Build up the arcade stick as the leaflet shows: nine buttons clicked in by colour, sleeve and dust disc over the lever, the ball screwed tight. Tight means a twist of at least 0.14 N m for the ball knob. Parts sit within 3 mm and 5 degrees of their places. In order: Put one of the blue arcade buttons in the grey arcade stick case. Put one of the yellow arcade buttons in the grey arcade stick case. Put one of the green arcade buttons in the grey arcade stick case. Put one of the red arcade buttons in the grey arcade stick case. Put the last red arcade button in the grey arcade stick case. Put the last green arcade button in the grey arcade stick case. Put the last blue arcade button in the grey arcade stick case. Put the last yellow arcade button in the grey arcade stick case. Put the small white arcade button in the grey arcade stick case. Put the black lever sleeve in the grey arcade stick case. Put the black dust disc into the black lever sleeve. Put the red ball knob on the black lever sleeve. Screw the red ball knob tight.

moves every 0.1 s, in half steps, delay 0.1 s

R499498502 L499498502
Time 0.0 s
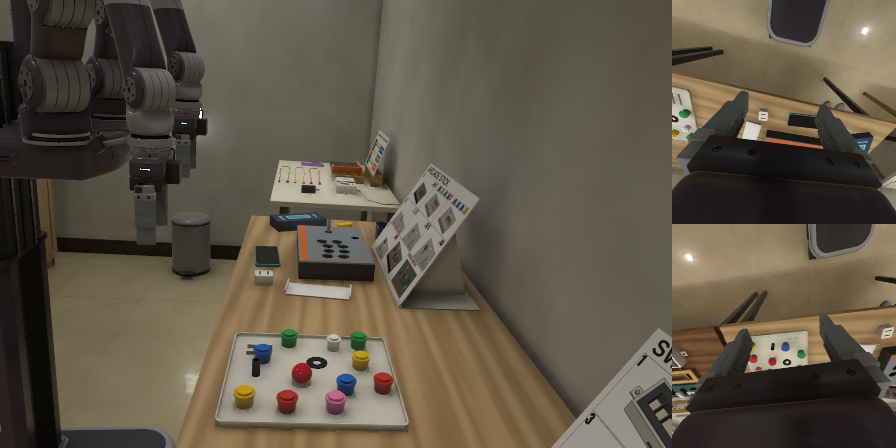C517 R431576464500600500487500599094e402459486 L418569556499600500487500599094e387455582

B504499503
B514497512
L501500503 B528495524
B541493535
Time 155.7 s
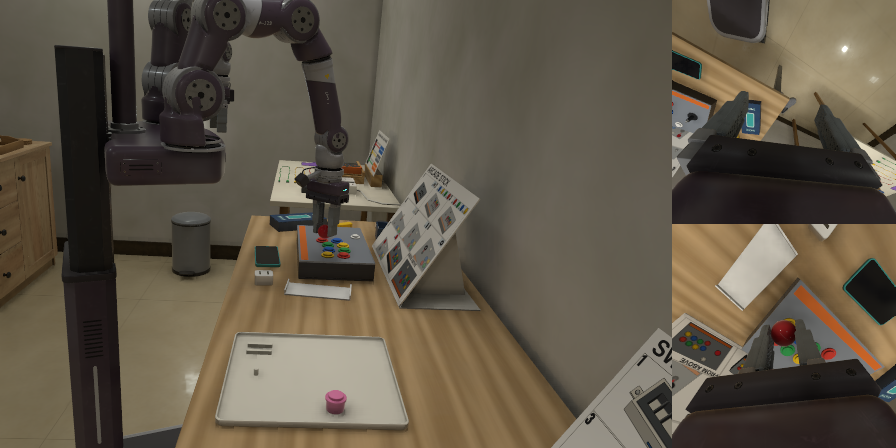C517 R501602569500600499415501553032e477482552 L412558672500600500458500591094e398445632

R504496615502476501500
R504496615502476501500
R504496615503474499500
R504496612503474499500
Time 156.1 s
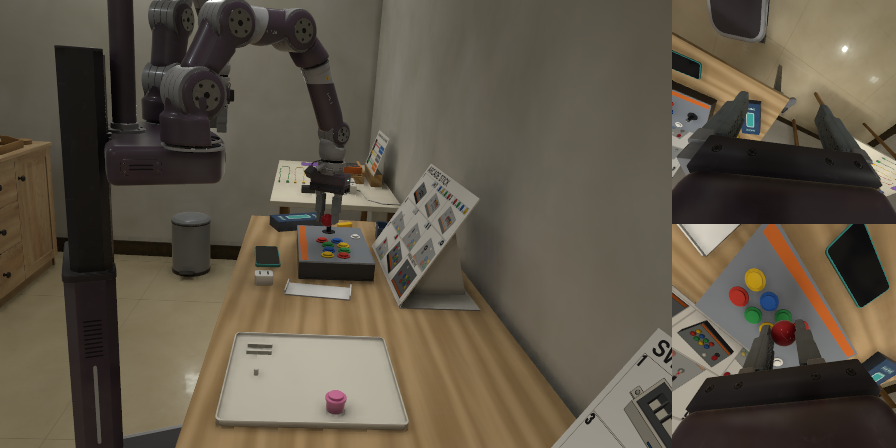C517 R501602593499600499407500537032e475486565 L412558672500600500458500591094e398445632

R504496607503476499500
R504496598503478499500
R503498578504482500500
R502498557502486501500
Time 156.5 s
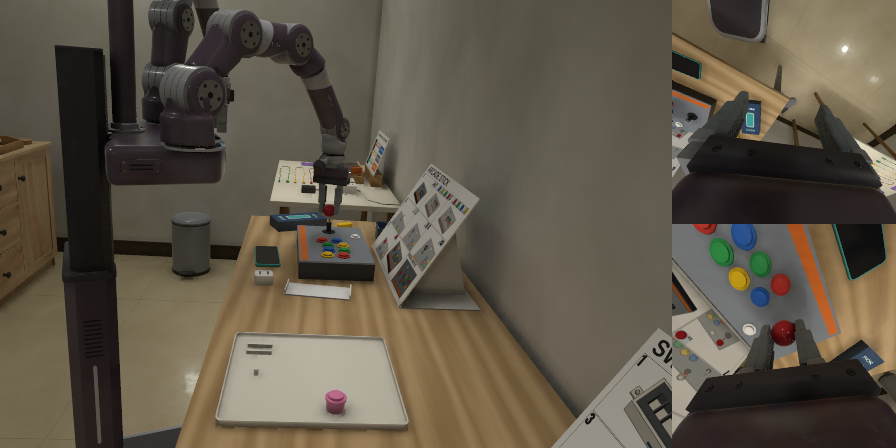C517 R502601615500600499402500520032e473493577 L412558672500600500458500591094e398445632

R502502537502492501500
R501506525503494499500
R500514513
R501516507
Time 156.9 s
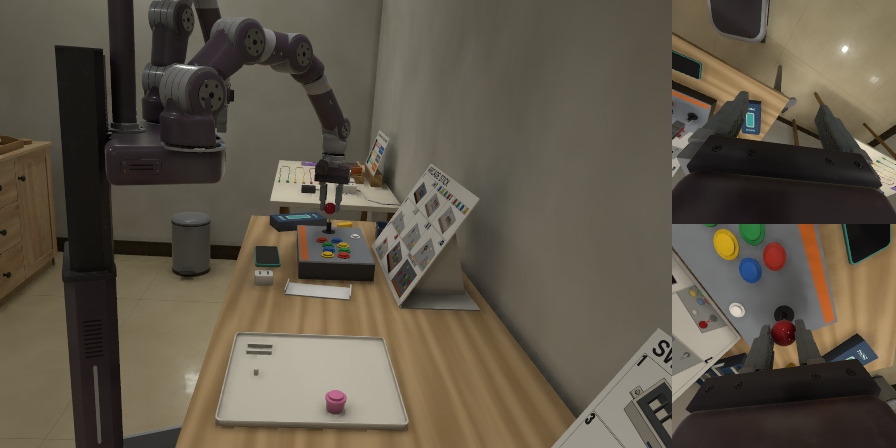C517 R502603623500600500401500514032e473498581 L412558672500600500458500591094e398445632

R499512502
hold
hold
hold
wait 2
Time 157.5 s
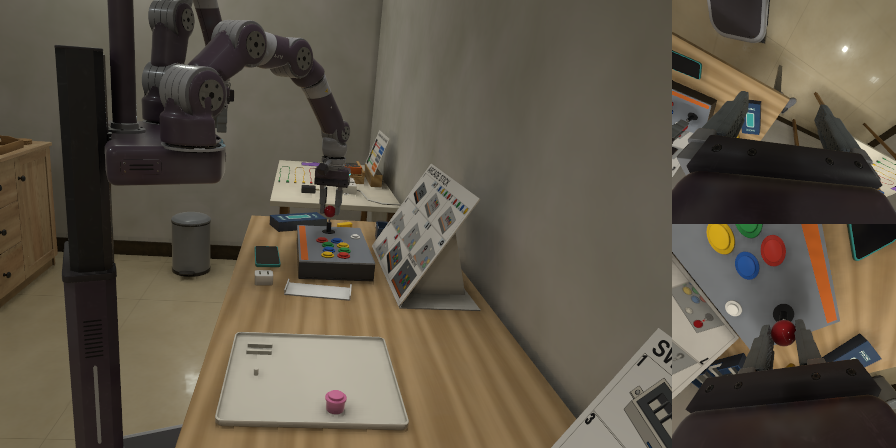C517 R502605623500600500401500514032e473500582 L412558672500600500458500591094e398445632

R498498495
R499498493
hold
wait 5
R499502497
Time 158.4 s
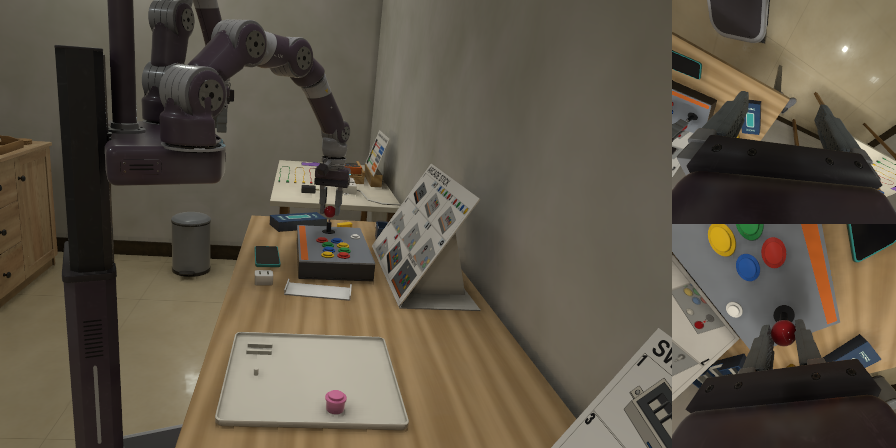C517 R502605623500600500401500514032e473500582 L412558672500600500458500591094e398445632

R499508497
R499510497
R499510497
R499508497
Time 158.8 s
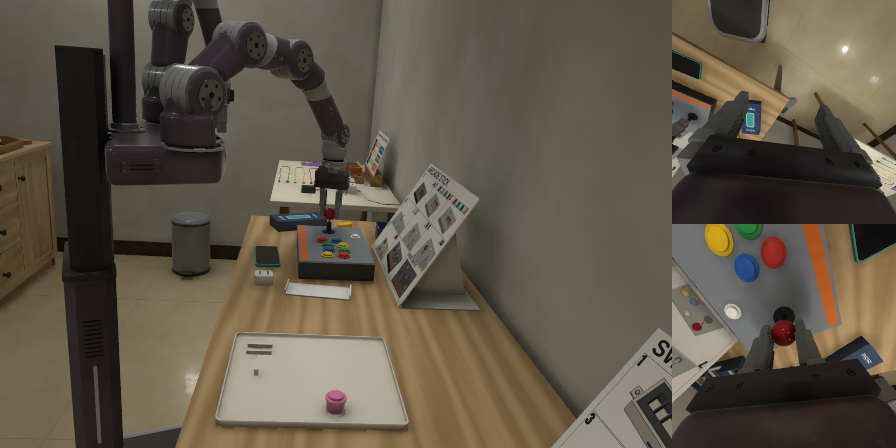C517 R502607623500600500401500514032e473502582 L412558672500600500458500591094e398445632

R499508497500504500500
R499504497500528500500
R499504497500554500500
R499504497500582500500
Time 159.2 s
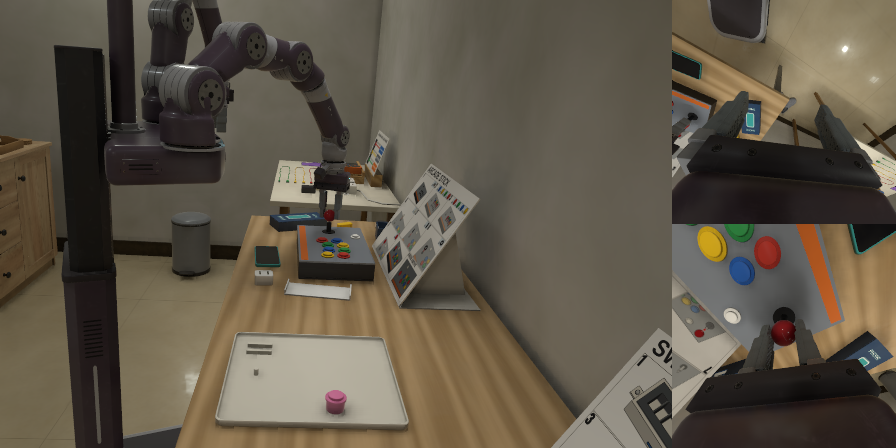C517 R502608623500600500404500527032e473503582 L412558671500600500458500591094e398445632

R499504497500600500500
R499504497502610501500
R499504497502610501500
R499504497500610500500
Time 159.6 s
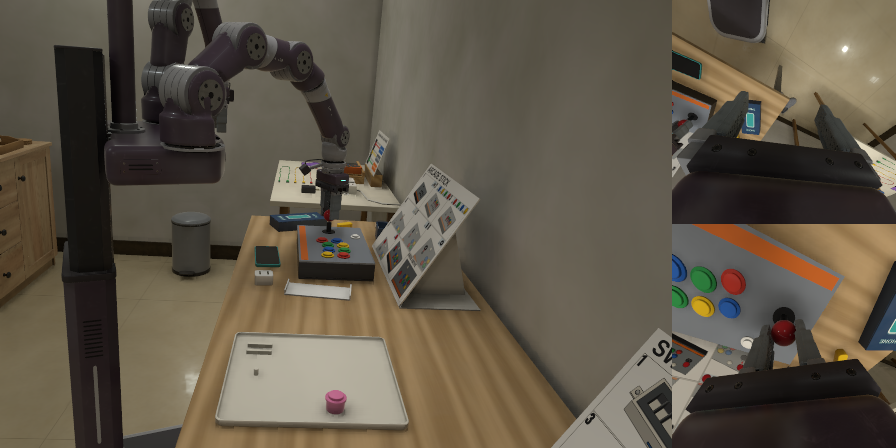C517 R502608623500600500447500585032e473503582 L412558672500600500458500591094e398445632

R499502497502610501500
R499502497502612501500
R499502497502614501500
R499502497502612501500
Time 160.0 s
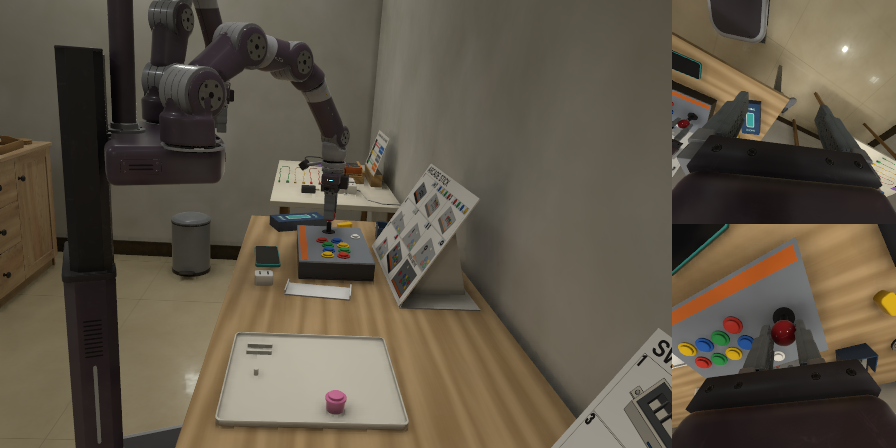C517 R502608623500600500524500597032e473503583 L412558672500600500458500591094e398445632

R499502497502612501500
R499502497502610501500
R499502497500610500500
R499502497501610498500
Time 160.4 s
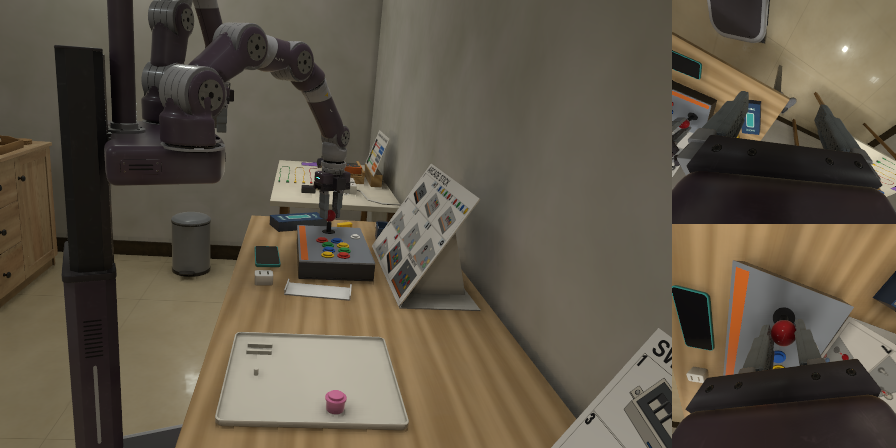C517 R502608623500600500587500549032e474503583 L412558672500600500458500591094e398445632

R499502497501608498500
R499502497500596500500
R499502497501574498500
R499502497501542498500
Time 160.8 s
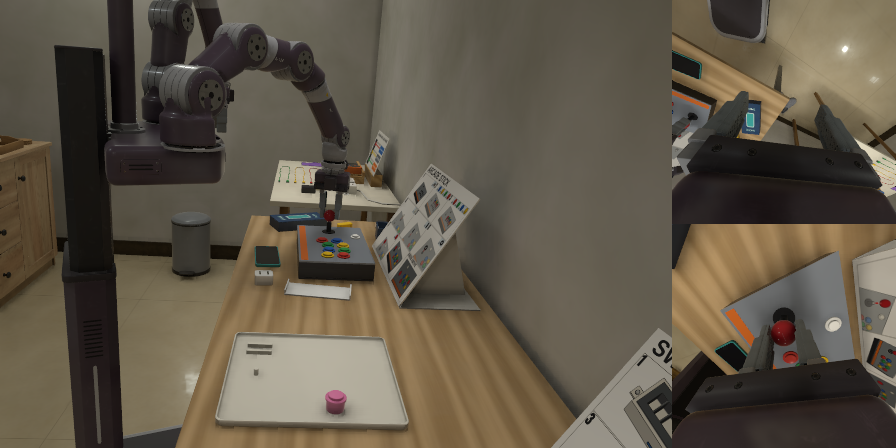C517 R502608623500600500598500479032e474503583 L412558672500600500458500591094e398445632

hold
hold
hold
R499500497500500500511
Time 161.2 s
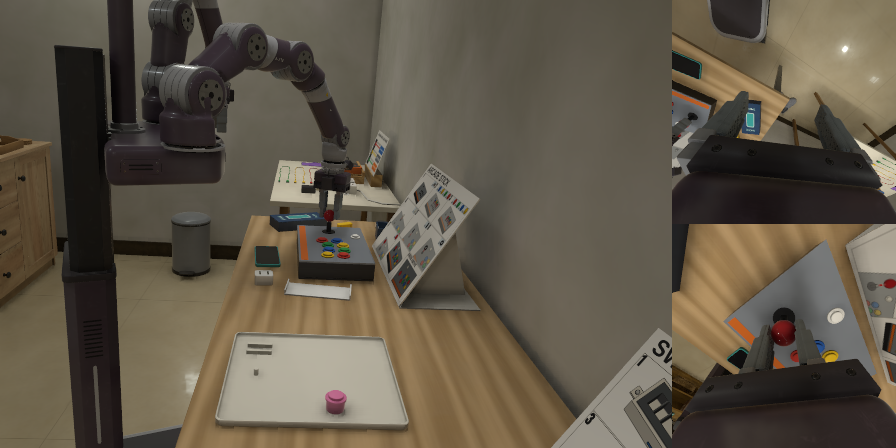C517 R502608623500600500595500468032e474502583 L412558672500600500458500591094e398445632

R499500497500496500500
R499498497501474498500
R499496497501446498500
R499496497500420500500
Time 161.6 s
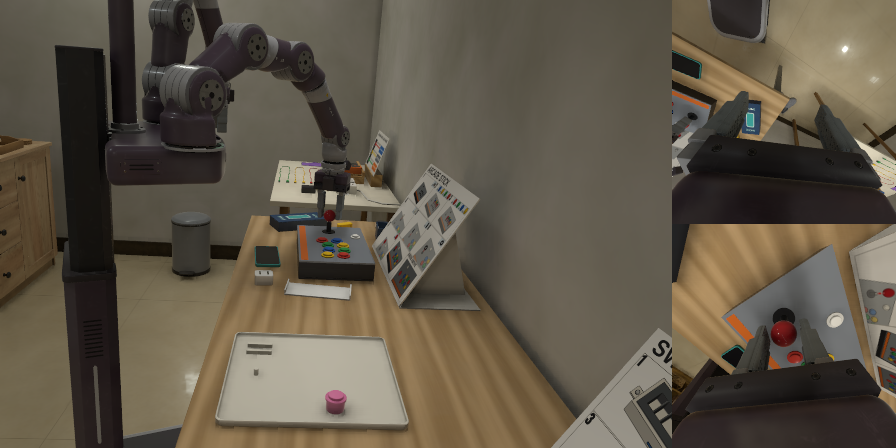C517 R502608623500600500598500481043e474502583 L412558672500600500458500591094e398445632

R499498497500402500500
R499500497500394500500
R499500497500394500500
R499498497500392500500
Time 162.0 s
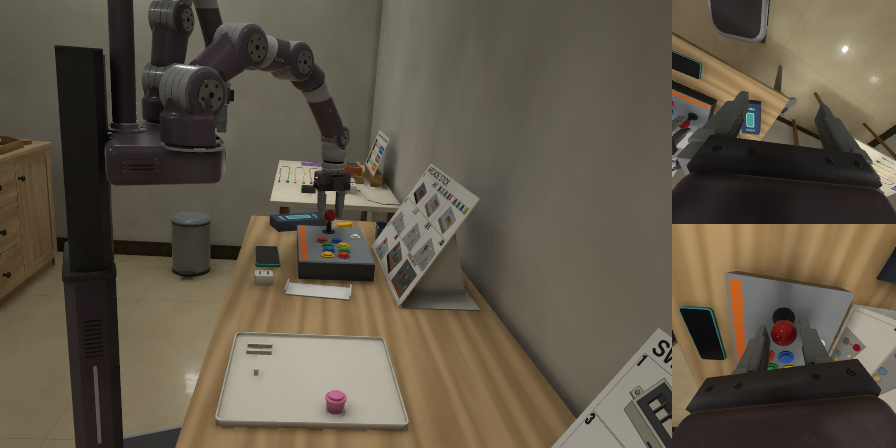C517 R502608623500600500587500550043e474502583 L412558672500600500458500591094e398445632

R499498497502392501500
R499498497502392501500
R499498497500392500500e497506496 Le500498500
R499498497500392500500
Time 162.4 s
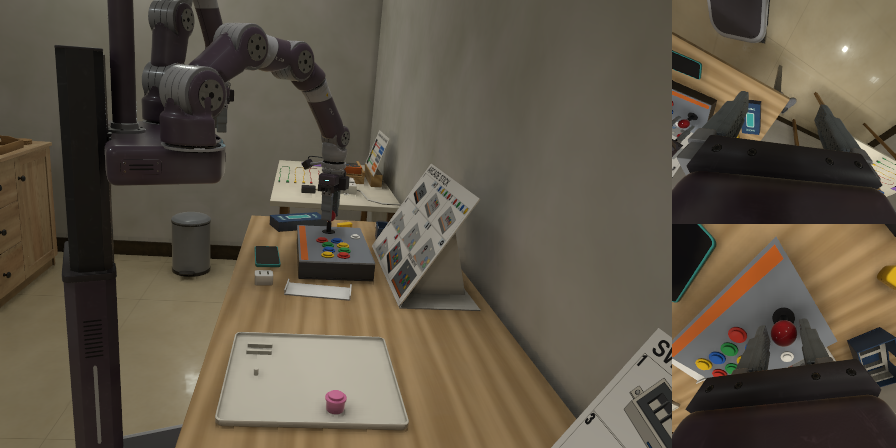C517 R502608623500600500525500597043e474502583 L412558672500600500458500591094e398445632

R499498497500392500500
R499498497500392500500
R499498497500394500500
R499498497500392500500
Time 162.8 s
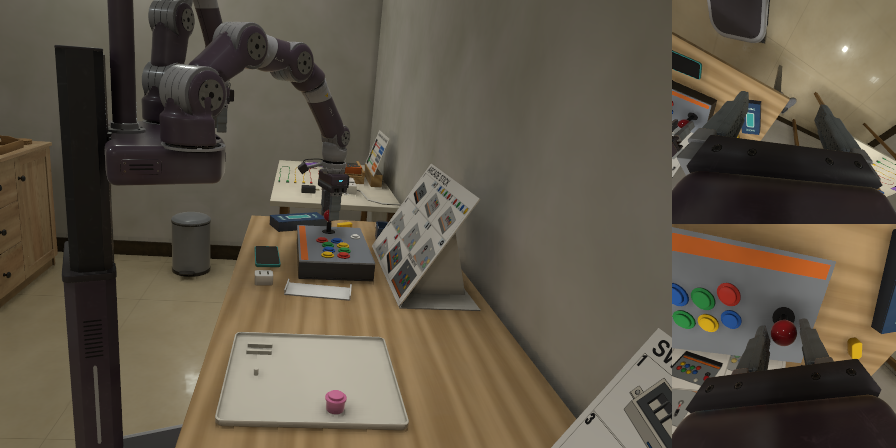C517 R502608623499600500448500585043e473503582 L412558672500600500458500591094e398445632

R497498496500392500500
R497498496500392500500
R499500497501394498500
R499500497501392498500
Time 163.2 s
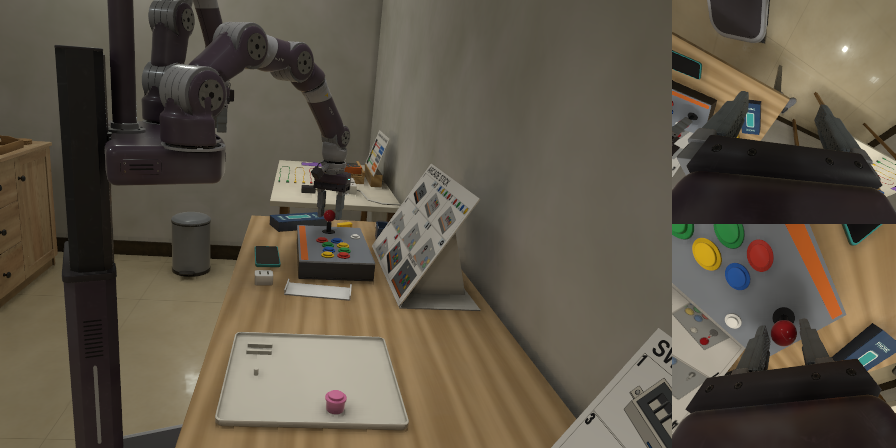C517 R502608623499600500403499522043e473503582 L412558672500600500458500591094e398445632

R499498497500392500500
R499498497500392500500
R499498497500392500500
R499498497500394500500
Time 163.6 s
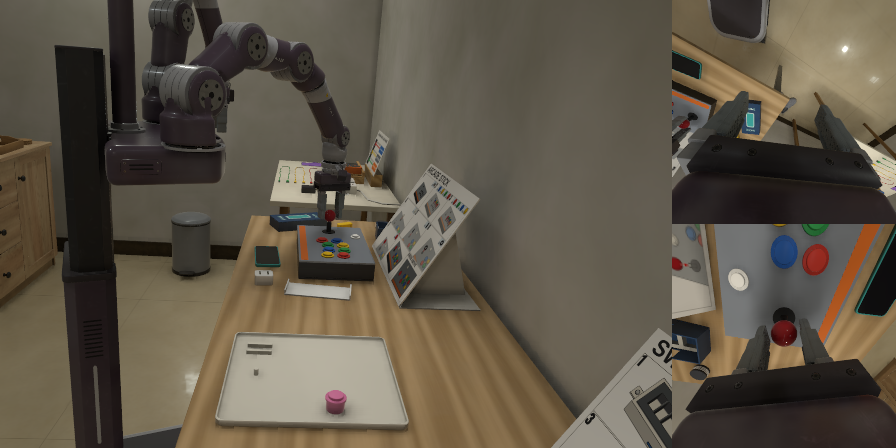C517 R502608623500600500416500446043e473503582 L412558672500600500458500591094e398445632

R499498497500392500500
R499498497501392498500
R499498497501392498500
R499498497500394500500
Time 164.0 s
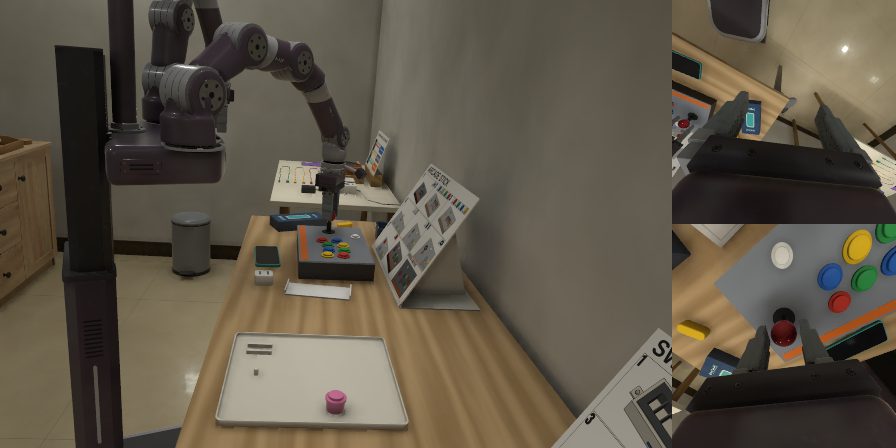C517 R502608623500600500480500402043e473503583 L412558672500600500458500591094e398445632

R499498497500394500500
R501498498500412500500
R499498497500432500500
R499498497502460501500
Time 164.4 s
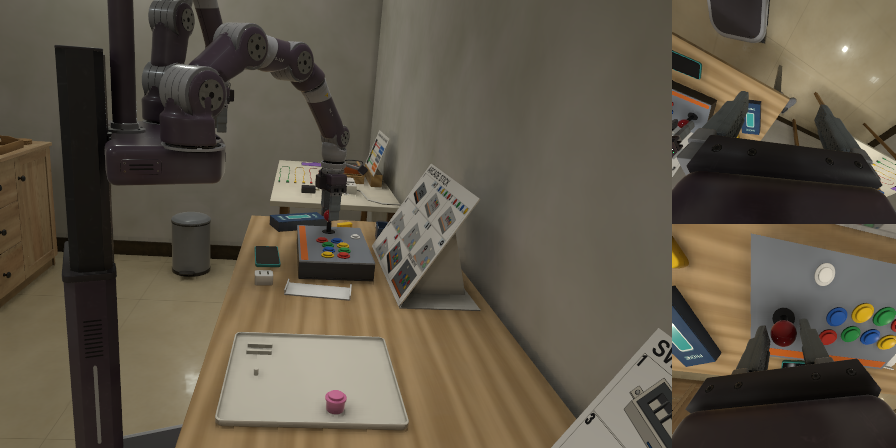C517 R502608623500600499548499412043e473503583 L412558672500600500458500591094e398445632

hold
hold
hold
R498498499500500500460
R498498499500500500460
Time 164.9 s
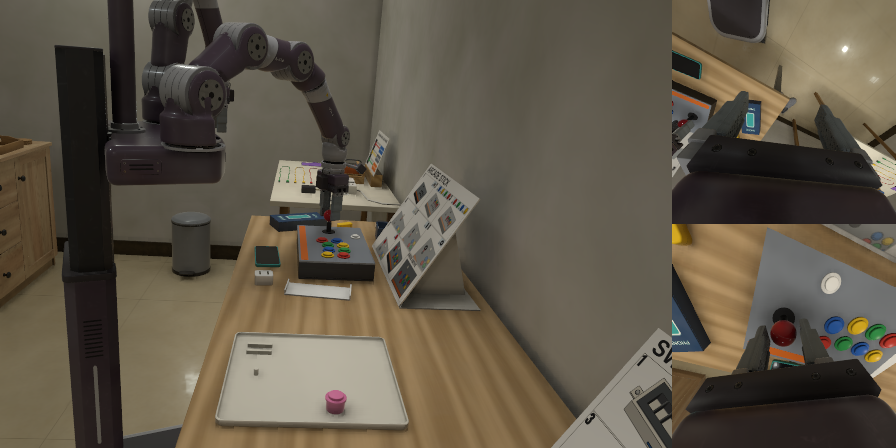C517 R502608623500600500558500419043e474502583 L412558672500600500458500591094e398445632

R499498497501500498460
hold
R499498497500514500500
R499498497500540500500
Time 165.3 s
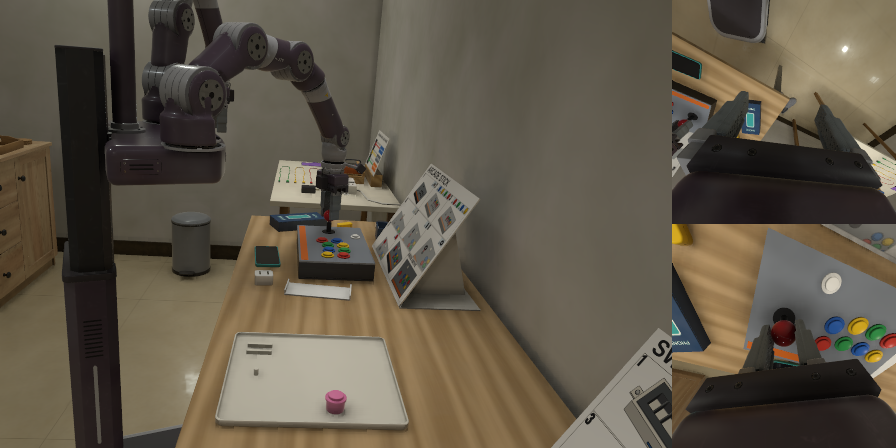C517 R502608623500600500558500419032e473502583 L412558672500600500458500591094e398445632

R499498497500568500500
R499498497500592500500
R499498497500604500500
R499498497500606500500
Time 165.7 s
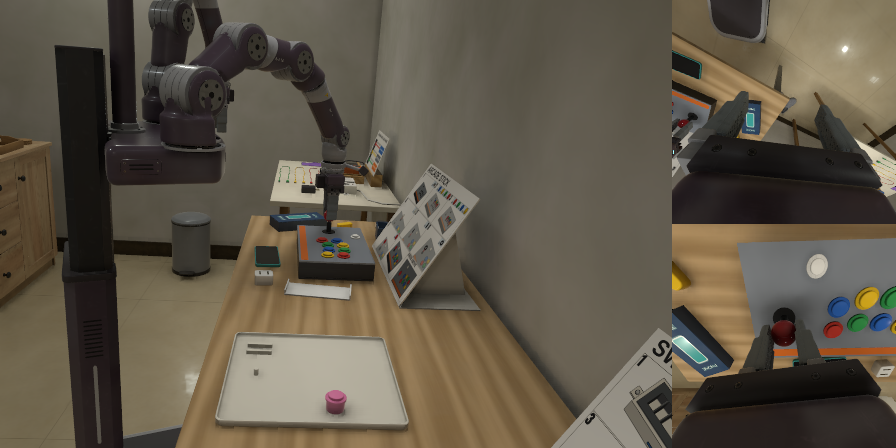C517 R502608623500600500516500401032e473502583 L412558672500600500458500591094e398445632

R499498497500606500500
R499498497500608500500
R499498497500608500500
R499498497500608500500
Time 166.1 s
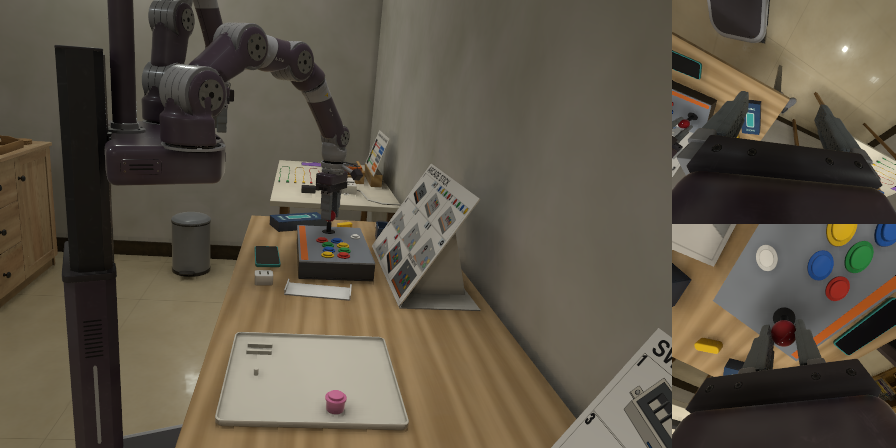C517 R502608623500600500441500419032e474502583 L412558672500600500458500591094e398445632

R499498497500608500500
R499498497500608500500
R499498497500608500500
R499498497500608500500
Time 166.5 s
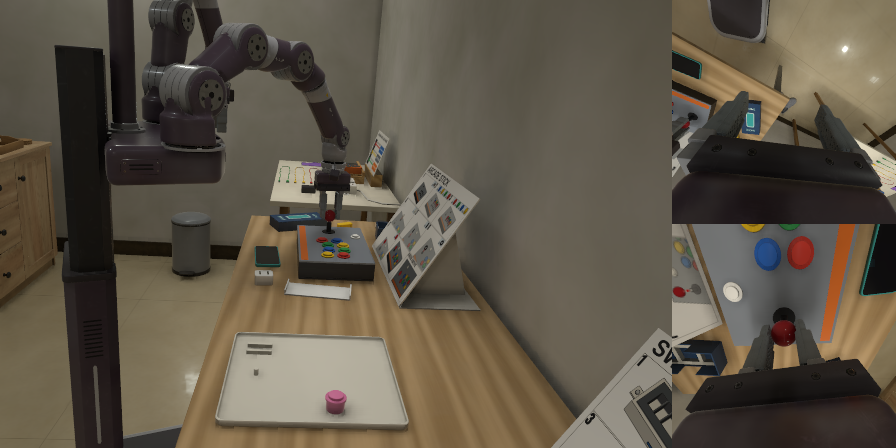C517 R502608623500600500401500486032e474502583 L412558672500600500458500591094e398445632

R499498497500608500500
R499498497500606500500e498504495 Le500498500
R499498497500606500500
R499496497500610500500
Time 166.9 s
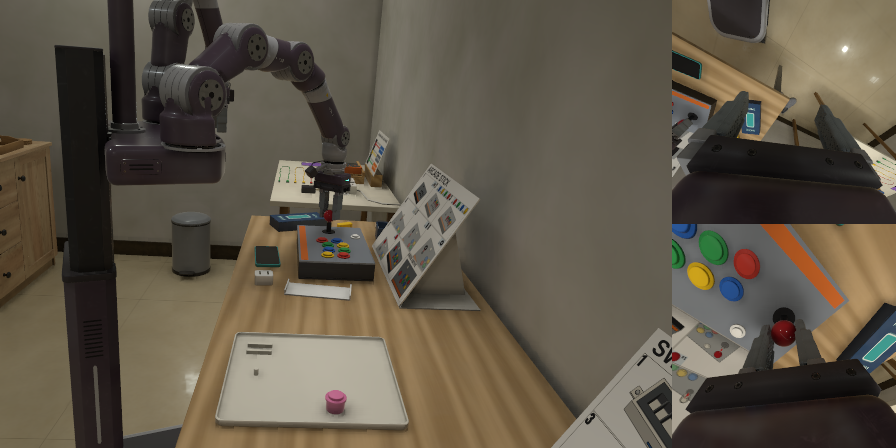C517 R502608623500600500421500561032e473503583 L412558672500600500458500591094e398445632

R499496497500608500500
R499496497500608500500
R499496497500606500500
R499496497500608500500
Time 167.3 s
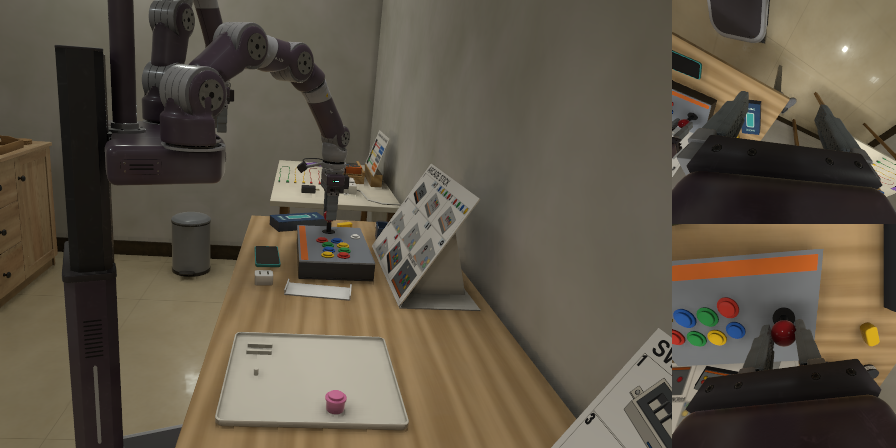C517 R502608623500600500488500599032e473503582 L412558672500600500458500591094e398445632

R499496497500610500500
R499496497500608500500
R499496497500606500500
R499496497500606500500
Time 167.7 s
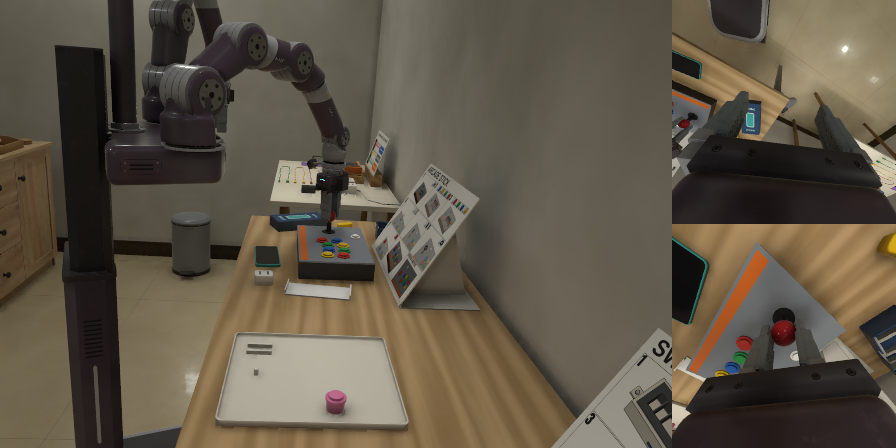C517 R502608623500600500564500577032e473503582 L412558672500600500458500591094e398445632

R499496497500608500500
R499496497500610500500
R499496497500598500500
R499496497500582500500
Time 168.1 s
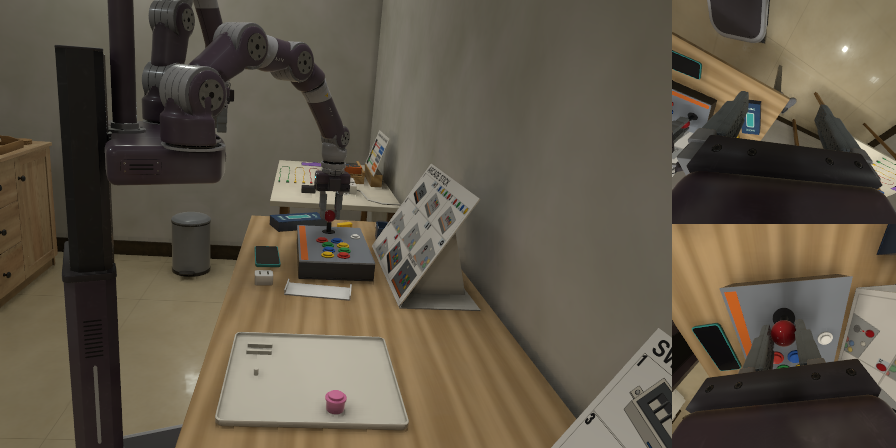C517 R502608623500600500600500510032e473503583 L412558672500600500458500591094e398445632

R499496497500556500500
R499496497500526500500
hold
hold
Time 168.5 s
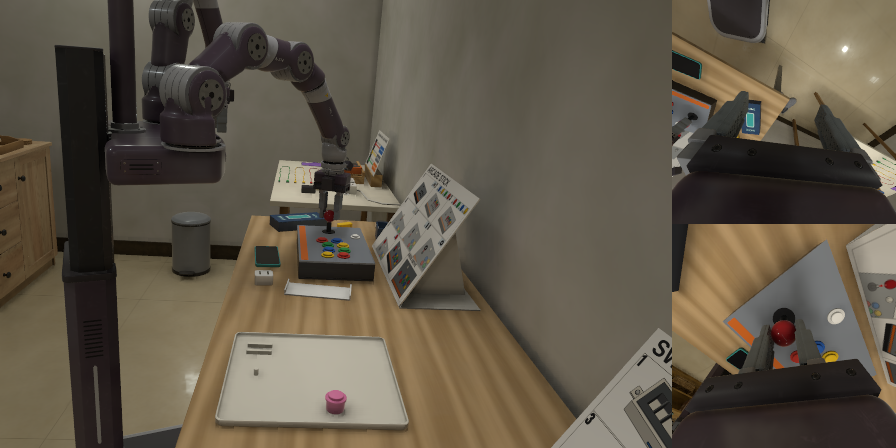C517 R502608623500600500595500467032e473503583 L412558672500600500458500591094e398445632

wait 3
R499494497
hold
hold
R499496497500500500511
R499498497500496500500
R499498497500474500500
R499498497500446500500
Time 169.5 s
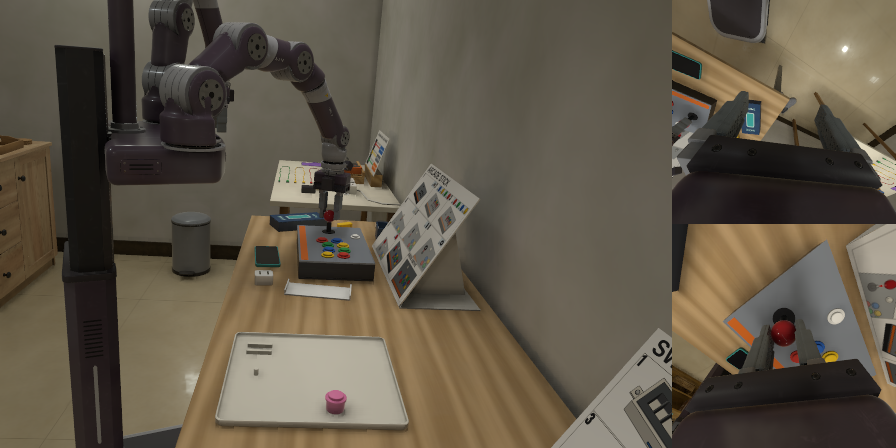C517 R502608623500600500596500470032e473503583 L412558672500600500458500591094e398445632

R499498497500418500500
R499498497500402500500
R499498497500394500500
R497498496500394500500
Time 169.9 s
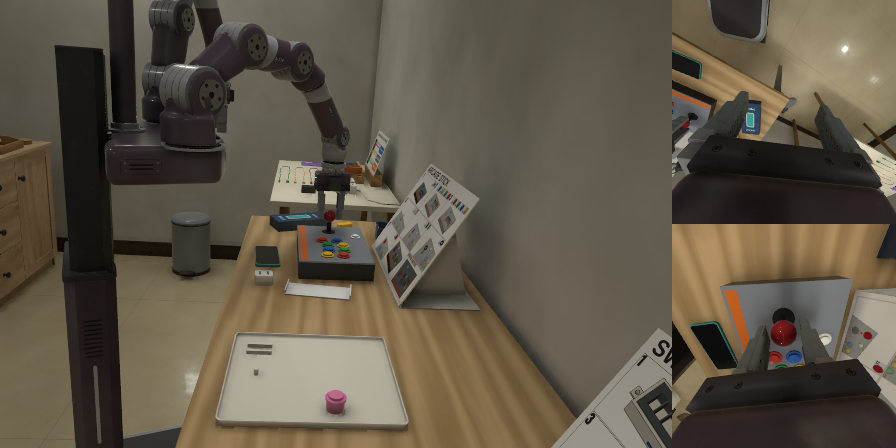C517 R502608623500600500595500532043e474503583 L412558672500600500458500591094e398445632

R497498496500392500500
R499498497500392500500
R499498497500392500500
R499498497500392500500
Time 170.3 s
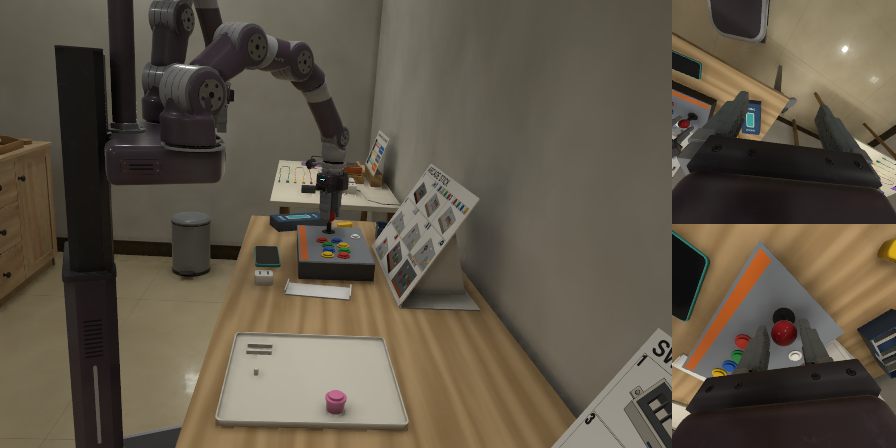C517 R502608623500600500543500590043e473502583 L412558672500600500458500591094e398445632

R499498497500394500500
R499498497500392500500
R499498497500392500500
R499498497500394500500
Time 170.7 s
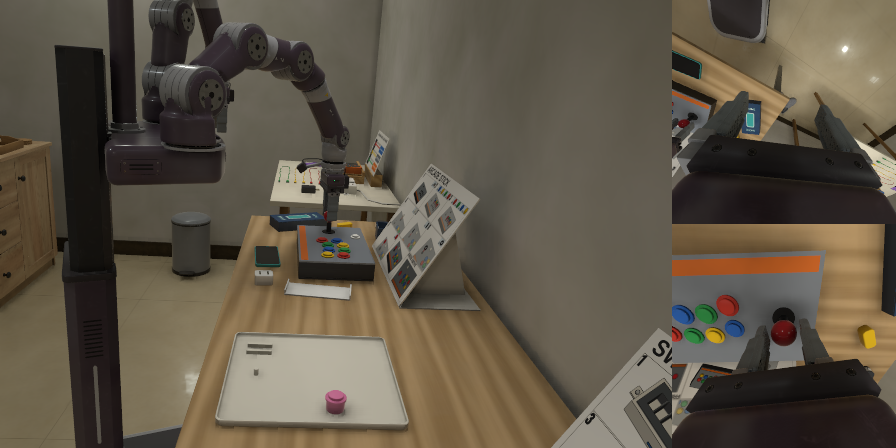C517 R502608623500600500466500594043e474502583 L412558672500600500458500591094e398445632

R499500497500392500500
R499500497500392500500e497508496 Le500498500
R499498497500392500500
R499496497500392500500
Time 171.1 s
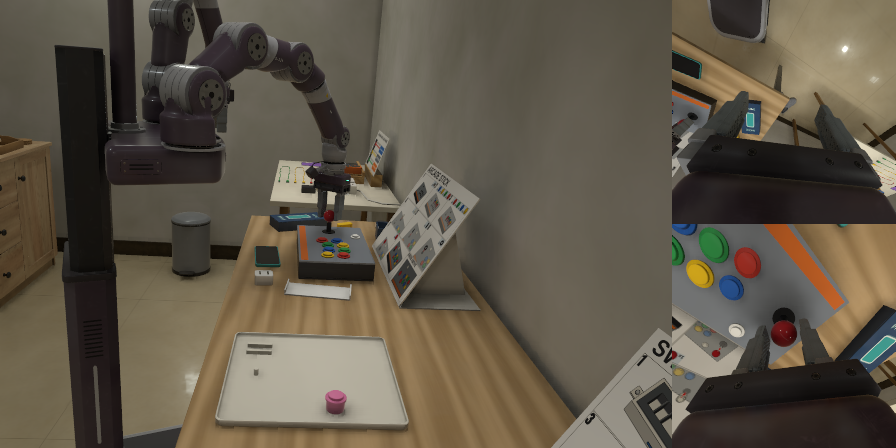C517 R502608623500600500409500541043e473503582 L412558672500600500458500591094e398445632

R497498496500392500500
R499498497500392500500
R499498497500392500500
R499498497501392498500
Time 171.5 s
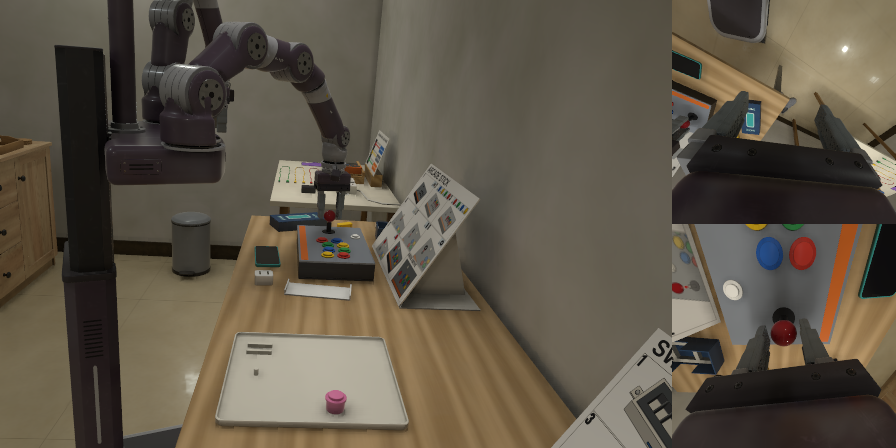C517 R502608623499600500407499464043e473503582 L412558672500600500458500591094e398445632

R499498497501392498500
R499498497500392500500
R499498497500394500500
R499498497500394500500
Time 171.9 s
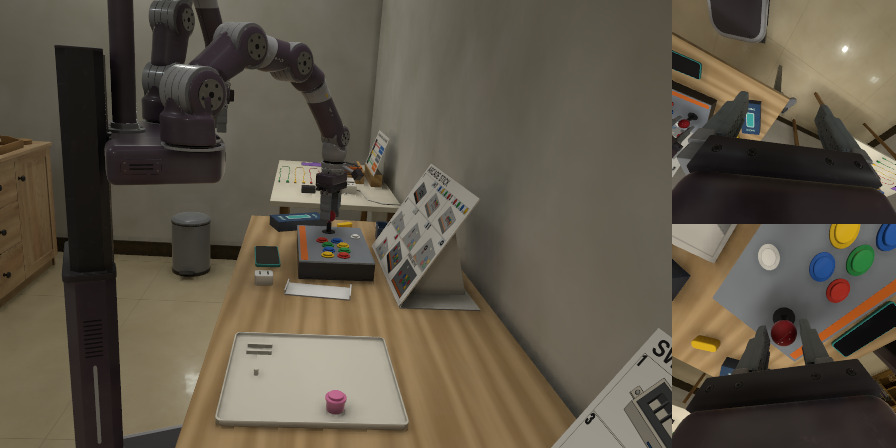C517 R502608623500600500461499408043e473503582 L412558672500600500458500591094e398445632

R499498497500392500500
R499500497500396500500
R499498497501410498500
R499498497503430499500
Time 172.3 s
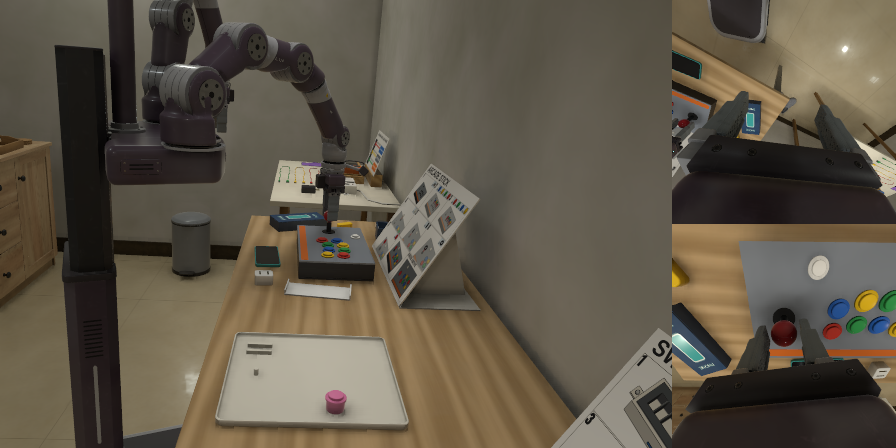C517 R502608623500600499537499407043e473503583 L412558672500600500458500591094e398445632

R499498497502460501500
R499498497500486500500
hold
hold
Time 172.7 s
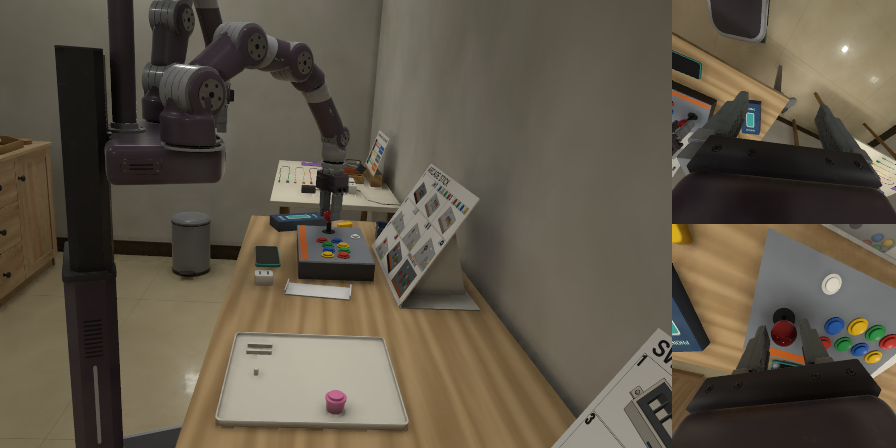C517 R502608623500600500559500419043e473503583 L412558672500600500458500591094e398445632

hold
hold
R499500497
hold
R499500497
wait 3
